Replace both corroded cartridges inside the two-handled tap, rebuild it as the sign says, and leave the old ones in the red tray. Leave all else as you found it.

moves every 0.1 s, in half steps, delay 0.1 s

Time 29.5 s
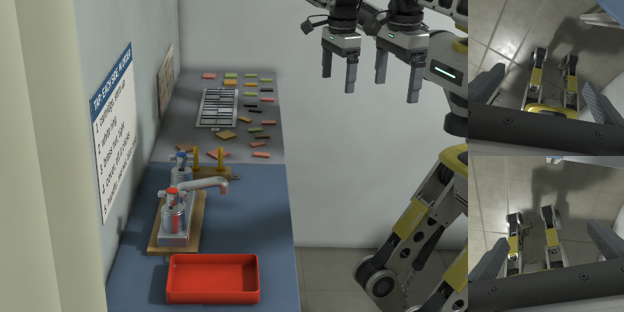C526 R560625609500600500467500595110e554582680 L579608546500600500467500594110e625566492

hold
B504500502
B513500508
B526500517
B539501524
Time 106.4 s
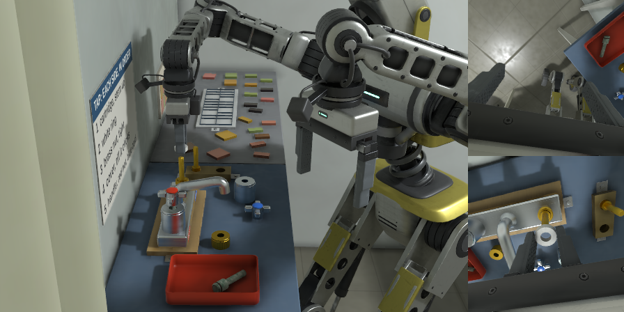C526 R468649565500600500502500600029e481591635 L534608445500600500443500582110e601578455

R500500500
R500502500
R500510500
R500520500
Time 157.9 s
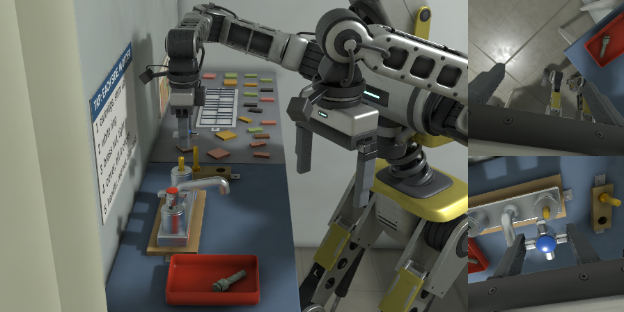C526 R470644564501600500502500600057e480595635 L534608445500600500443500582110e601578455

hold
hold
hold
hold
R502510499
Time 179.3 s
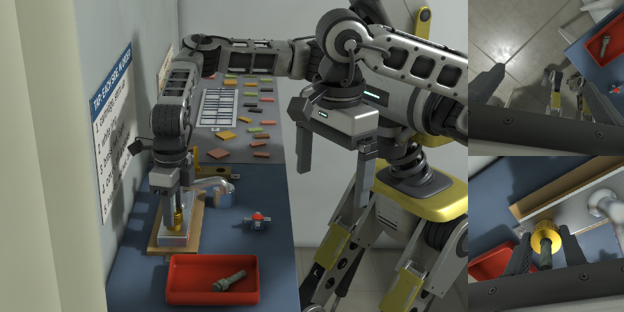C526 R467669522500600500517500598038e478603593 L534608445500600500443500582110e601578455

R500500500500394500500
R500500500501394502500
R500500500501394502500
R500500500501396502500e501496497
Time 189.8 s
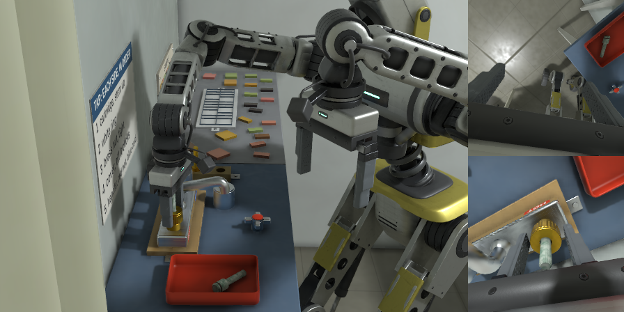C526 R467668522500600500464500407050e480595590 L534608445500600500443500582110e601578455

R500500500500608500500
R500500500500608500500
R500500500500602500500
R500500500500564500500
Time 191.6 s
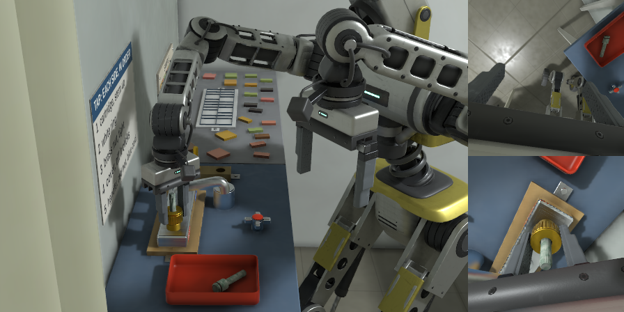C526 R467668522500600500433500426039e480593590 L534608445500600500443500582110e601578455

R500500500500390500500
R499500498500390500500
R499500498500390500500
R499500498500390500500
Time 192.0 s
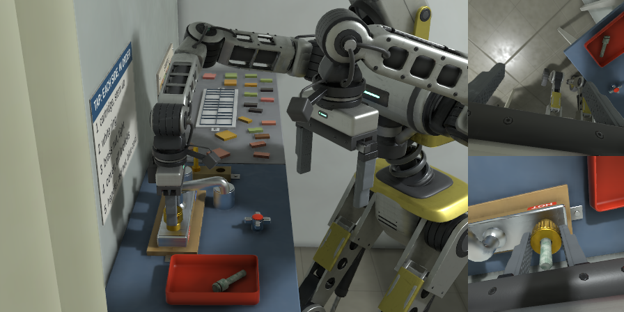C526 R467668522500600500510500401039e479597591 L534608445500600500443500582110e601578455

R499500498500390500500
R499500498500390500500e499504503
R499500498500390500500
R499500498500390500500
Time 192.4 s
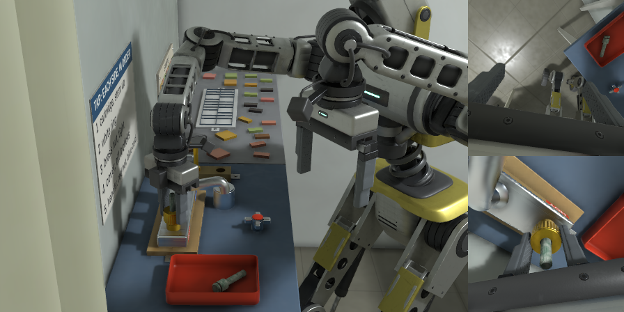C526 R467668522500600500581500441039e478599592 L534608445500600500443500582110e601578455

R499500498500390500500
R499500498500390500500
R499500498500392500500
R499500498500392500500
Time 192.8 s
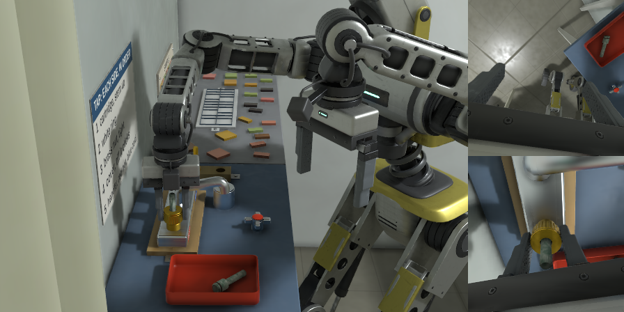C526 R467668522500600500598500520039e478601593 L534608445500600500443500582110e601578455

R499500498500390500500
R499500498501390502500e501500497
R499500498501390502500
R500500500500390500500
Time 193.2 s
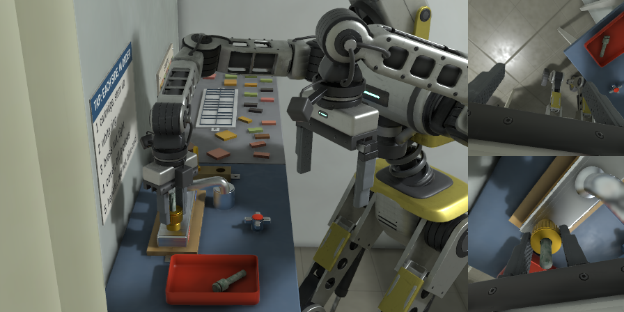C526 R467668522500600500552500586039e478602593 L534608445500600500443500582110e601578455

R500500500500390500500
R500500500501390502500
R500500500501390502500
R500500500500390500500
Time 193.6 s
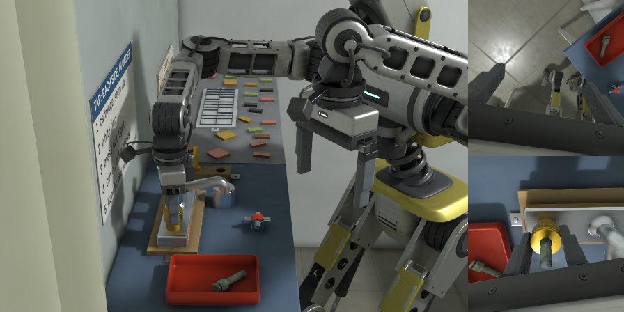C526 R467668522500600500471500596039e477604593 L534608445500600500443500582110e601578455

R500500500501390502500
R500500500501398502510e501498497
R500500500501436502500
hold
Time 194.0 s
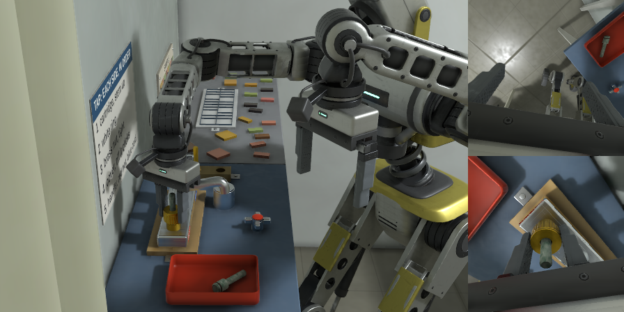C526 R467668522501600500411501545044e477605593 L534608445500600500443500582110e601578455

hold
R500500500500508500500
R500500500500546500500
R500500500500588500500
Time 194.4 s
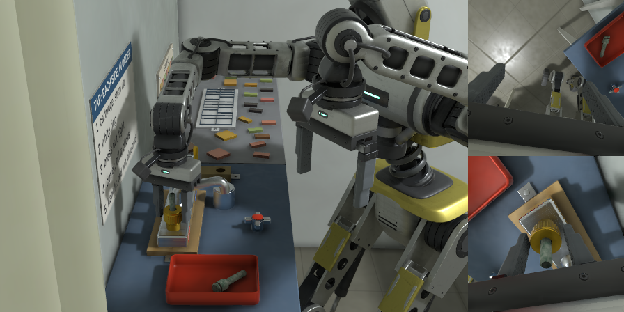C526 R467668522500600500408500538049e477605593 L534608445500600500443500582110e601578455

R499500498500606500500
R499500498500610500500
R500498500498610501500
R500498500498610501500e501488502
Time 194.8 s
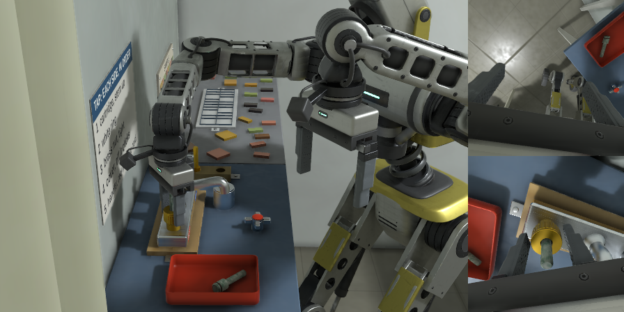C526 R467668522500600500457500590049e477604592 L534608445500600500443500582110e601578455

R500500500500610500500
R500502500500610500500
R500500500500610500500
R501500502500608500500
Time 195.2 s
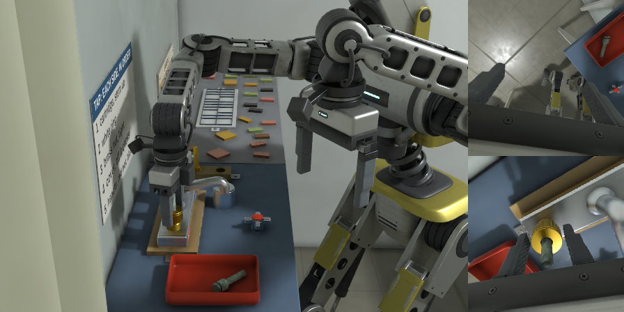C526 R467668522500600500538500592049e478603592 L534608445500600500443500582110e601578455

R500500500498608501500e501490502
R500500500498610501500
R500500500500610500500
R500500500500610500500
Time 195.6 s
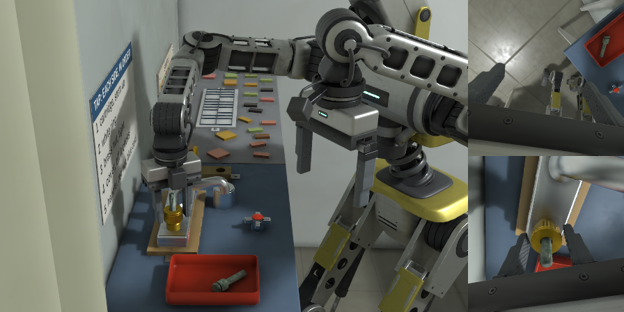C526 R467668522500600500594500534049e478601592 L534608445500600500443500582110e601578455

R500500500498610501500e502488499
R500500500498610501500
R500500500500610500500
R500500500500610500500
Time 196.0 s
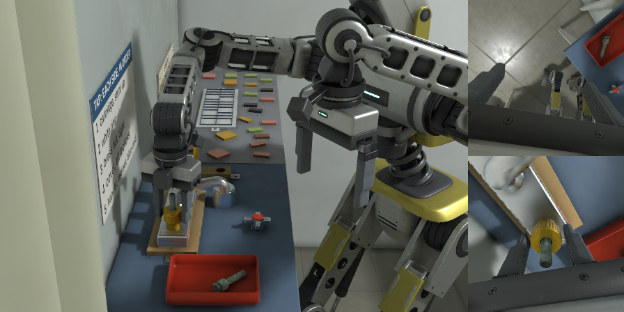C526 R467668522499600500588500453049e478599592 L534608445500600500443500582110e601578455

R500500500500608500500e505484493
R500500500500608500500
R500500500500610500500
R500500500498610501500
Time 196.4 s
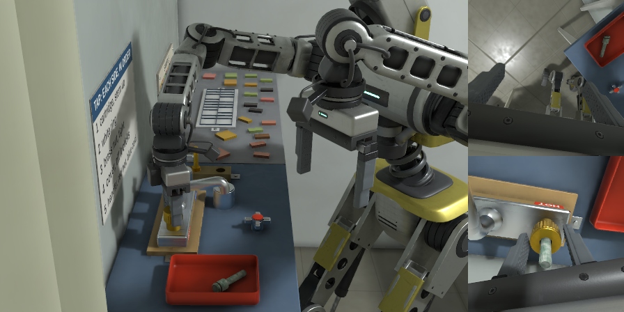C526 R467668522500600500525500403049e479596591 L534608445500600500443500582110e601578455

R500500500500610500500
R501500502500610500500
R500500500500610500500
R500498500500610500500
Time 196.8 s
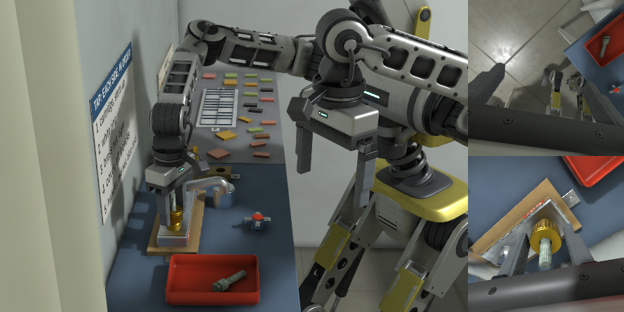C526 R467668522500600500445500416049e480594590 L534608445500600500443500582110e601578455

R500500500500610500500e508480493
R500500500500602500500
R500500500500562500500
R500500500500522500500
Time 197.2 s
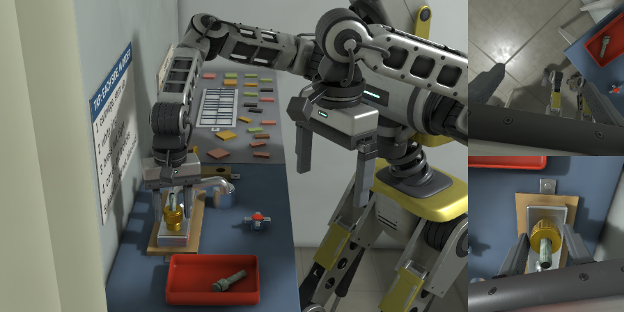C526 R467668522500600500402500482049e481591589 L534607445500600500443500582110e601578455

hold
R500500500500500500460
R500500500500498500460
R500500500500498500462
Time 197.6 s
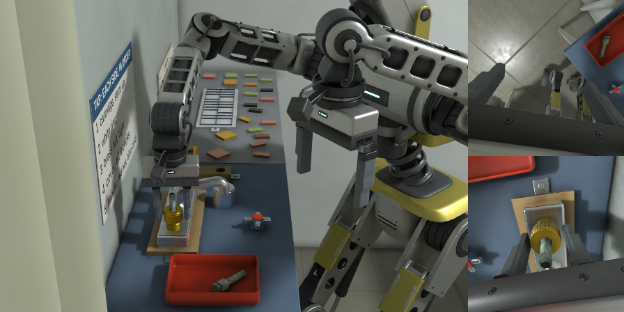C526 R467668522500600500400500492039e481590589 L534608445500600500443500582110e601578455

hold
hold
hold
R500500500500454500500
R500498500500408500500
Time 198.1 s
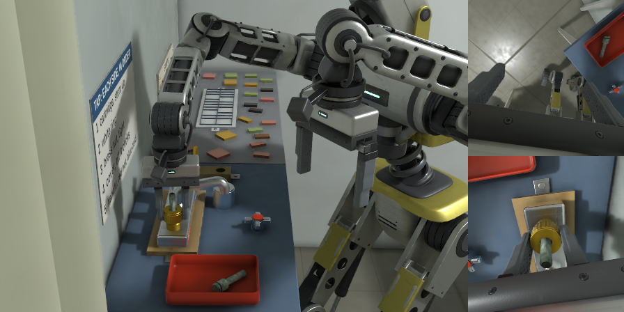C526 R467668522500600500401500487039e481591589 L534608445500600500443500582110e601578455

R500498500500392500500
R500496500500392500500
R500496500500390500500
R500496500500390500500
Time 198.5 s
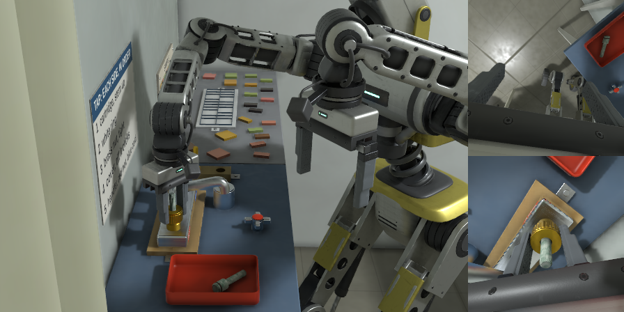C526 R467667522500600500441500419039e480594590 L534608445500600500443500582110e601578455

R500494500500390500500
R500494500500390500500
R500494500500390500500
R500494500500390500500
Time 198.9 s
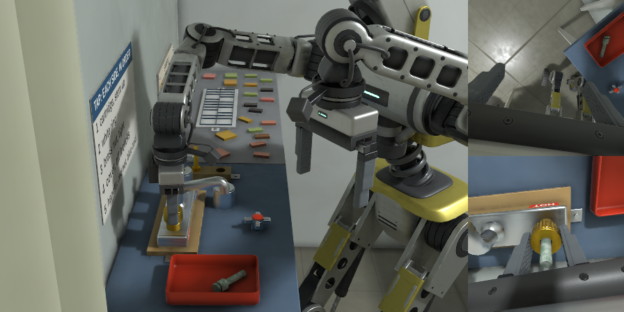C526 R467667522500600500521500402039e479597592 L534608445500600500443500582110e601578455

R500494500502390499500e500504500
R500494500502390499500
R500494500500392500500
R500494500500392500500
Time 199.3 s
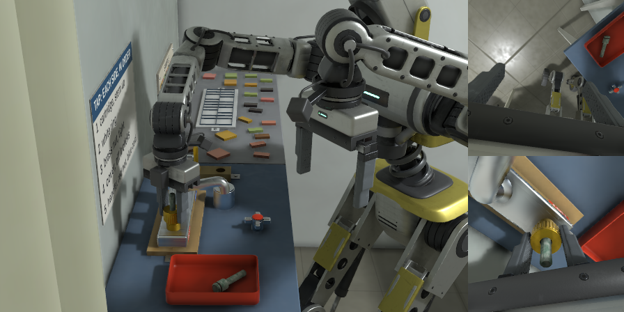C526 R467667522500600500586500450039e478599592 L534608445500600500443500582110e601578455

R500494500501390502500
R500494500501390502500
R499494498501390502500
R499494498501390502500e501500497
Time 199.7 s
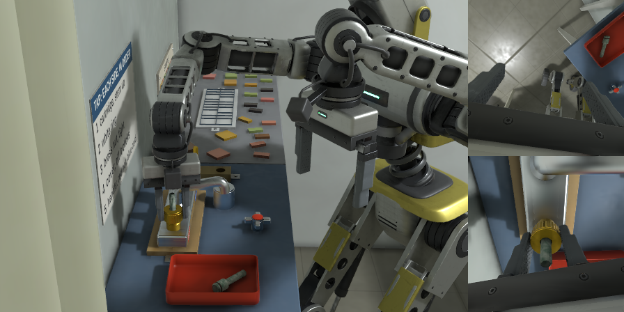C526 R467667522500600500596500529039e478601593 L534608445500600500443500582110e601578455

R500494500501390502500
R500494500501390502500
R500494500501390502500
R499494498501390502500
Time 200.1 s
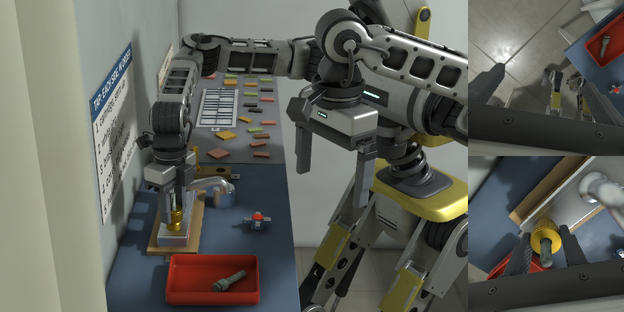C526 R467667522501600500542500591039e478602593 L534608445500600500443500582110e601578455

R499494498501390502500
R500494500500390500500
R500496500500390500500e500500500
R501502502500390500500
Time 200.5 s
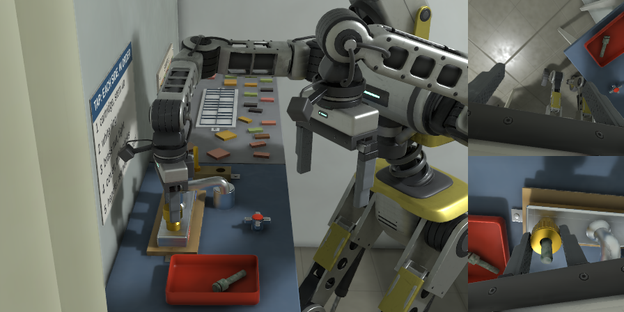C526 R467666522500600500461500592039e477604593 L534608445500600500443500582110e601578455

R500500500500390500500
R500502500501398502500
R502500499501436502500
R503500501
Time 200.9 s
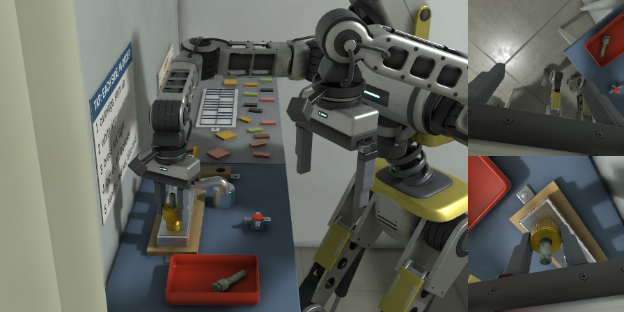C526 R467666522500600500408500540039e477605593 L534608445500600500443500582110e601578455

hold
hold
R500472500
R500442500
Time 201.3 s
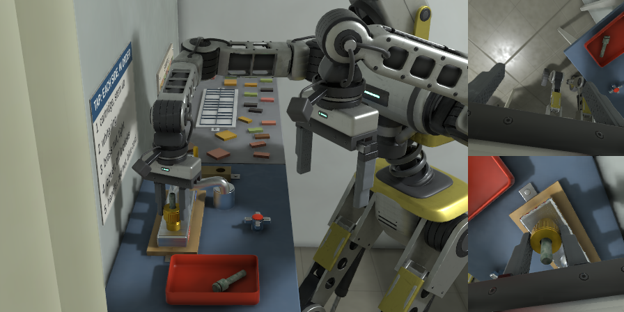C526 R467666522500600500407500536039e477605593 L534608445500600500443500582110e601578455

R500424500
R500418500502504499500
R509414499502522499500e511452496
R521416500500542500500
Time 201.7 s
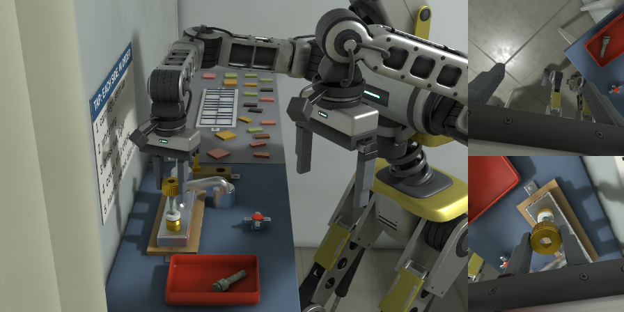C526 R467649522500600500408500540039e478598593 L534608445500600500443500582110e601578455

R548444500500552500500
R573482499500552500500
R578526499500552500500
R566558499499554498500
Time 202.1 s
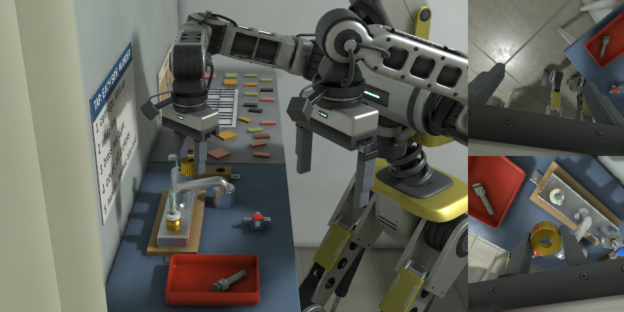C526 R479640522500600500429499571039e480590593 L534608445500600500443500582110e601578455

R548580500499554498500
R535588501500554500500e495524496
R523592500500554500500e496528493
R515594498498554501500e495536491
